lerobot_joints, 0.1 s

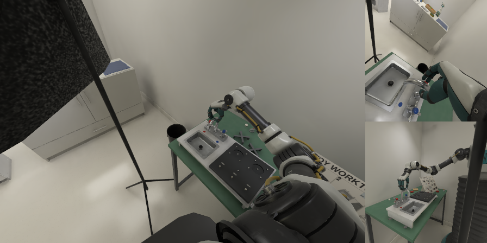R joints 12 55 92 64 -68 -11, 478 -495 1024, -2 3 -100, 98 21 -1, 26, tips 15 26 124, 24 67 126, 7 67 125, -10 40 65, -21 39 59. Torso joints 463. Base. Head -30 44. Camera 62 -48 1569, 62 -36 -70, -50 -87 0
{"j1.pos": 12.4, "j2.pos": 55.5, "j3.pos": 91.7, "j4.pos": 64.0, "j5.pos": -67.9, "j6.pos": -10.8, "grip.pos": 27, "thumb_x.pos": 14.8, "thumb_y.pos": 26.3, "thumb_z.pos": 123.9, "index_x.pos": 23.5, "index_y.pos": 67.0, "index_z.pos": 125.6, "middle_x.pos": 6.7, "middle_y.pos": 67.4, "middle_z.pos": 125.1, "ring_x.pos": -9.9, "ring_y.pos": 40.1, "ring_z.pos": 65.4, "little_x.pos": -21.3, "little_y.pos": 38.6, "little_z.pos": 59.2, "t1.pos": 463.1, "forward.pos": 0.0, "left.pos": 0.0, "turn_left.pos": 0.0, "pan.pos": -30.1, "tilt.pos": 44.0}

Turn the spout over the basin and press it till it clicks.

{"j1.pos": 12.5, "j2.pos": 56.2, "j3.pos": 92.5, "j4.pos": 64.1, "j5.pos": -68.3, "j6.pos": -10.1, "grip.pos": 27, "thumb_x.pos": 14.8, "thumb_y.pos": 26.5, "thumb_z.pos": 123.9, "index_x.pos": 23.1, "index_y.pos": 67.6, "index_z.pos": 125.8, "middle_x.pos": 6.6, "middle_y.pos": 67.2, "middle_z.pos": 125.0, "ring_x.pos": -9.9, "ring_y.pos": 39.8, "ring_z.pos": 66.0, "little_x.pos": -21.0, "little_y.pos": 38.6, "little_z.pos": 59.2, "t1.pos": 463.1, "forward.pos": 0.1, "left.pos": -0.1, "turn_left.pos": 0.0, "pan.pos": -29.9, "tilt.pos": 44.0}
